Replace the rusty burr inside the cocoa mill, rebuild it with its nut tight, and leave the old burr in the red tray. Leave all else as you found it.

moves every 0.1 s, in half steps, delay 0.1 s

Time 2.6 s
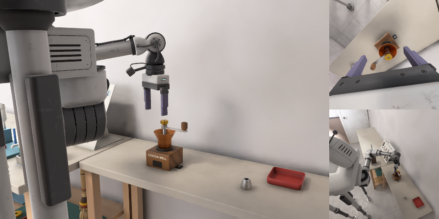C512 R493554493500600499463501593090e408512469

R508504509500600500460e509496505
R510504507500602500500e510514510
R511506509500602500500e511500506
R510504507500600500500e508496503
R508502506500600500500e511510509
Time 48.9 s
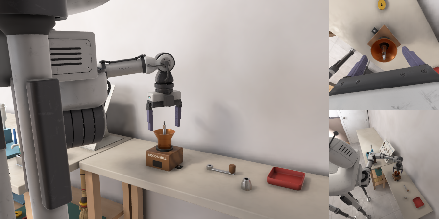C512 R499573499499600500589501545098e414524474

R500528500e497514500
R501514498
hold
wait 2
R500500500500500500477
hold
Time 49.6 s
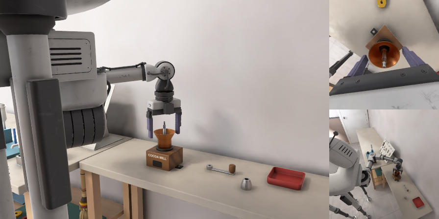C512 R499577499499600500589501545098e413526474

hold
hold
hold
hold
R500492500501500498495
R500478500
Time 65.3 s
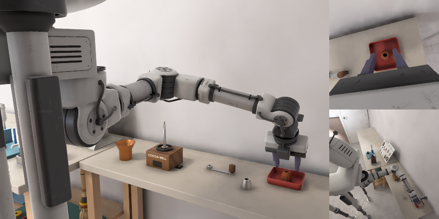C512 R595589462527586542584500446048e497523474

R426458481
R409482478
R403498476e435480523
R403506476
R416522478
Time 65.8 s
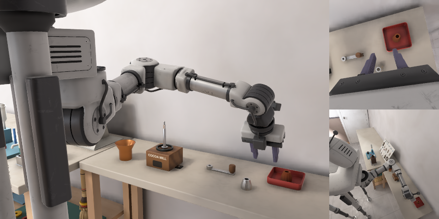C512 R572583456528586542584499446048e481517479

R432536483
R460540490
R484530495500500503500
R496518499
hold
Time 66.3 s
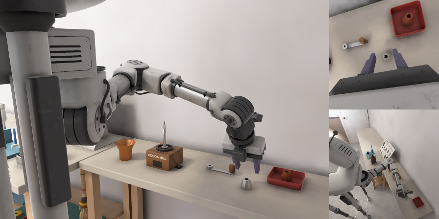C512 R563591454527587542584500446048e476520481

hold
hold
R501512498500500500504
R500526497
R498540496
R498546496
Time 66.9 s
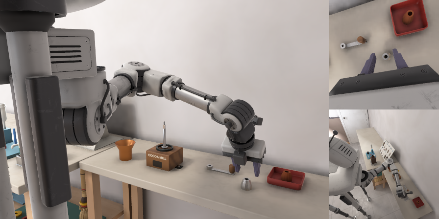C512 R563594453527587542584500446048e477523482

R498542496
R498534496e504514501
R500520497e506506499
Re503500500
hold
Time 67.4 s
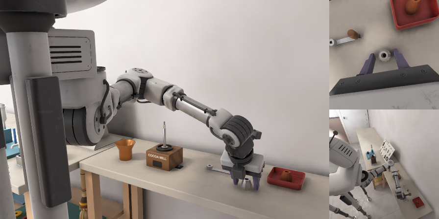C512 R562603452527587542584500446052e479526482

hold
R500500500500500500460
R500500500500500500460
R500500500500500500460
R500500500500500500460
R500500500500500500467
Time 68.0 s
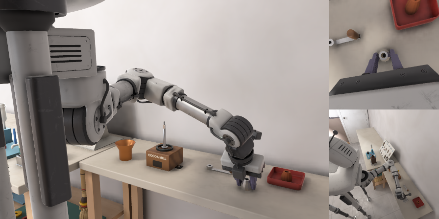C512 R562603452527587542584500446033e479526482

hold
R500498500
R500486500
R500470500
R500444500
R500418500
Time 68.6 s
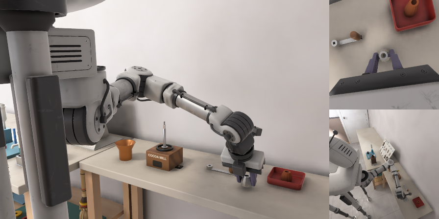C512 R562597452527587542584500446033e478523481

R497400500
R495394504e476442495
R487394510e466440494
R477398517e452446496
R458408531e433458499
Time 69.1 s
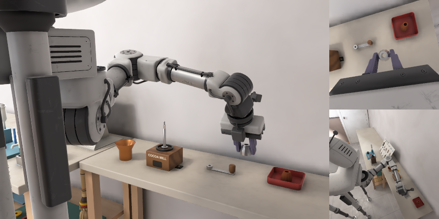C512 R560570455527587542584500446033e470509480

R444422543e413470501
R431440553e399482500
R424458560e390496499
R417474565e384506494
R416486567e383514488
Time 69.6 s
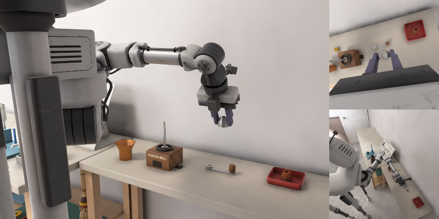C512 R541555468527586542584500446033e443506480

R415494568e385522482
R413498567e390530476
R413500567e393530468
R413500567e398530462
R413500567e409530458
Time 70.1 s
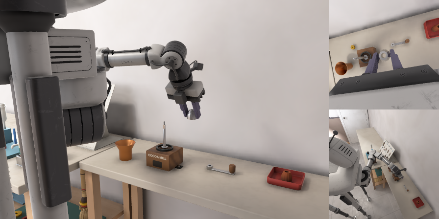C512 R519555486527586542584500446033e414513472

R414502565e413534456
R421508560499500502500e426534458
R433516552e442530463
R459524534
R483526515
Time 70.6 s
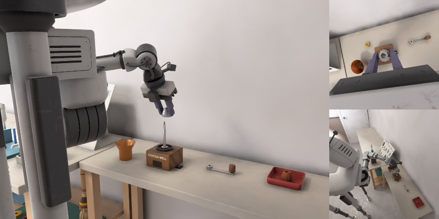C512 R501558499527587542584500446033e397521463

R496516502
R498506499
hold
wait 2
R502500501
R502502501
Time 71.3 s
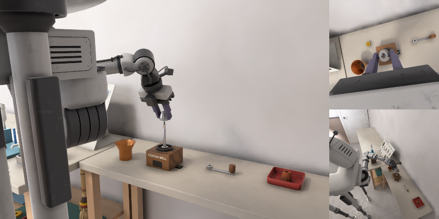C512 R500560500527587542584500446033e396522462

R500506500
R500510500
R500510500
R500510500
R500510500
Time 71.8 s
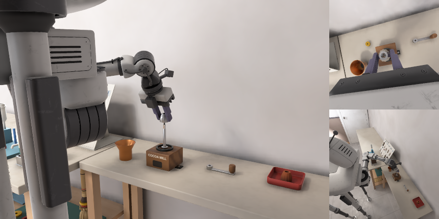C512 R500562500527587542584500446033e396524463

R500510500
R500510500
R500510500
R500510500
R500510500
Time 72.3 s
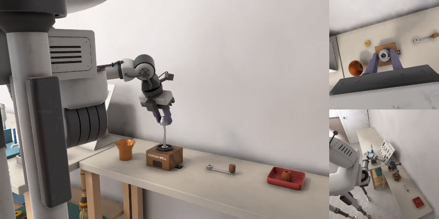C512 R500565500527587542584500446033e396525463

R500510500
R500512500
R500512500
R500510500
R500510500
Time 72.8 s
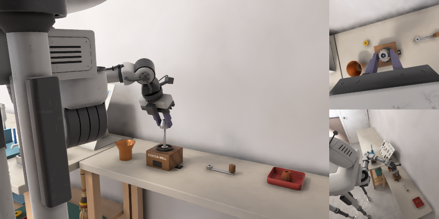C512 R500568500527587542584500446033e396527463

R498510499
hold
hold
hold
R500508500
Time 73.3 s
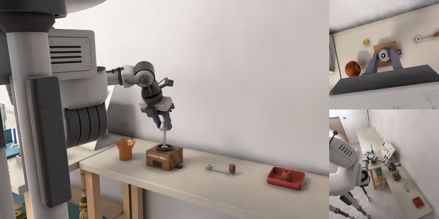C512 R500570500527587542584500446033e395528463

R500520500
R500534500e500514500
R500544500e498514499
R500548500
R500546500
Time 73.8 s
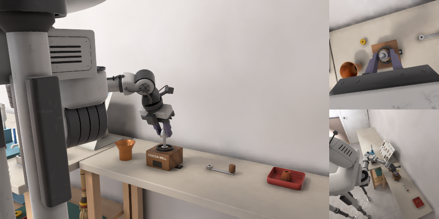C512 R500579500527587542584500446033e395532462

R500536500
R500526500
R500518500
R500514500
R500508500
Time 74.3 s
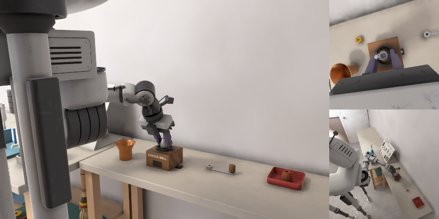C512 R500586500527587542584500446033e395535462

hold
hold
R500502500500498500540
R500500500500498500540
R500500500500500500540
R500500500500500500540
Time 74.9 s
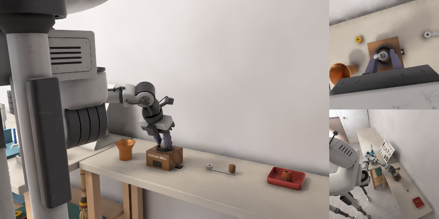C512 R500586500527587542585500447045e395536462

R499500502500500500540
R500496500500500500540
R500486500
R500468500
R500440500
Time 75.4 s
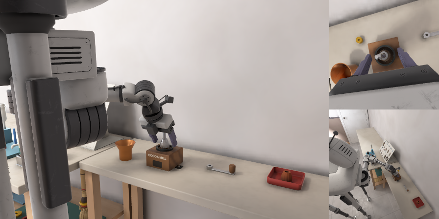C512 R500582500527586543585500447088e395534462

R500416500
R501406498
R496410499499500502500
R475430509495496504500e493460490
R450456519488490506500e485468481
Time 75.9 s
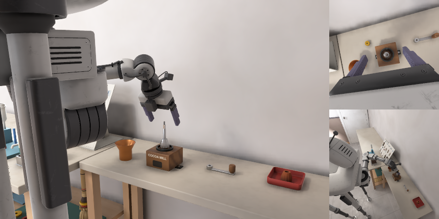C512 R498561501525587542585500448100e395523462

R421480530483484509500e474480472
R402498538476478512500e472488471
R394514540471474515500e477496477
R395530538466472514500e487498485
R407554532467472513500e489512491
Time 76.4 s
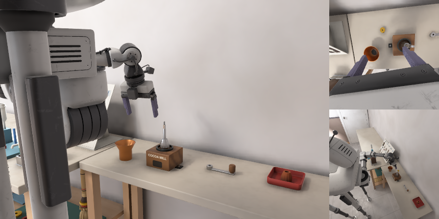C512 R474561509509597523594500465100e389520455

R425574526469472511500e497518500
R448588515471476508500
R468588508477482507500
R486570502485488503500
R496546499493494502500
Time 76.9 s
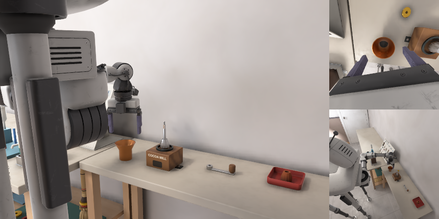C512 R461582513500600501599500484100e390528457

R498522499
hold
R500500500500500500500
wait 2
R500506500
R500514500e500498500
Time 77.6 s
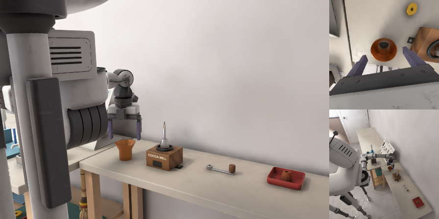C512 R461585513500600500599500485100e390530457

R500526500
R499530502
R500528500
R500520500
R498512499
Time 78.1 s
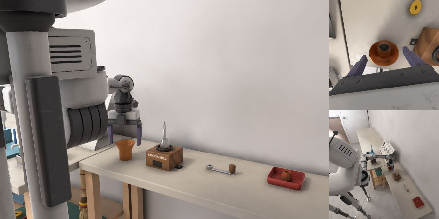C512 R461591513500600500599500485100e390532457

hold
R500500500
hold
R502500501500498500475
R500500500
R500500500500500500500
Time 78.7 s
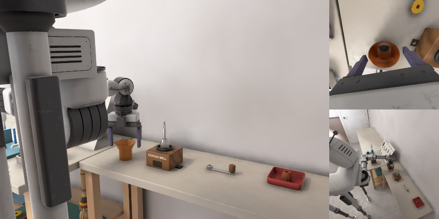C512 R461592513500600500599500485100e390533457

hold
hold
hold
R500498500
R500488500
R500472500500500500495
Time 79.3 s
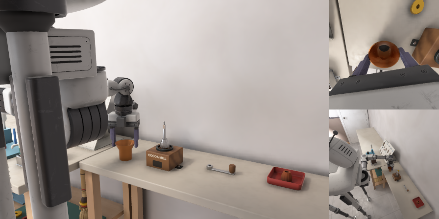C512 R461592513500600500599500485079e390533457

R500444500
R500420500e503456500
R501404498500496500500e504444498
R504396498500492500500e510446503
R512394494500484500500e515446504
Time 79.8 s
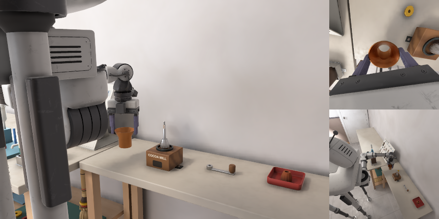C512 R461574513500600500599500487078e391522457

R522396491500476500500e521442506
R538406486500470500500e528440509
R555414481500468500500e536442515
R572434475500466500500e544452521
R586454467500464500500e552458525
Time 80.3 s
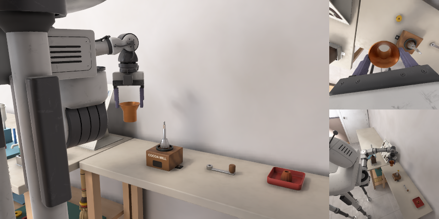C512 R471549510500600500599500511078e399507461

R595476465500466500500e556466528
R597490466500468500500e559470528
R591504467500474500500e558476527
R578512471501480498500e550486523
R550518481500488497500e531498516
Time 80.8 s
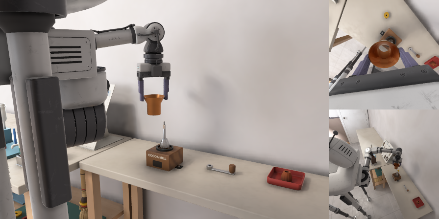C512 R495545501499600500593501538078e414500468

R523522493498494499500
R506514499
R501504498500498500500
hold
R500498500
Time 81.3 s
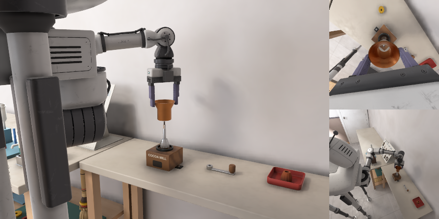C512 R500549499500600500591500543078e415501469

R499500502
R498510503
R498522503
R500542503
R500558503e495522506
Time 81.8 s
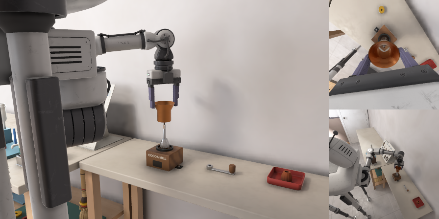C512 R499552500500600500590500543078e415504470

R500568500e492526507
R497568500e492528507
R500566500e492530507
R500562500e495528506
R500548500
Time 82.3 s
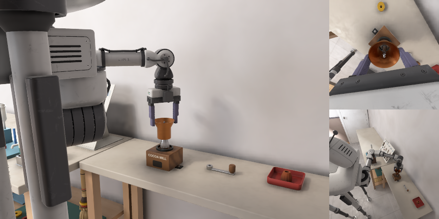C512 R499570500500600500591500542078e413511472

R500532500
R500518500
R500514500
R500508500
hold
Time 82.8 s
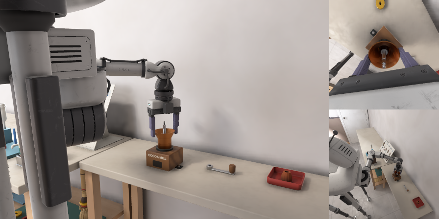C512 R499577500500600500591500542078e413514473

hold
R500500500
hold
hold
hold
R500498500
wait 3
R500500500500500500518
R500502500
hold
R499502502
hold
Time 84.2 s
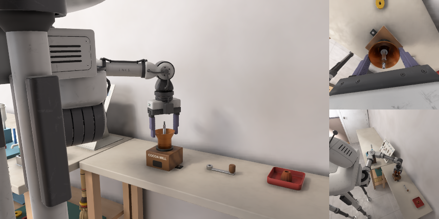C512 R499577500500600500591500542092e413514473

hold
R500496500
R500486500
R500470500
R501446498
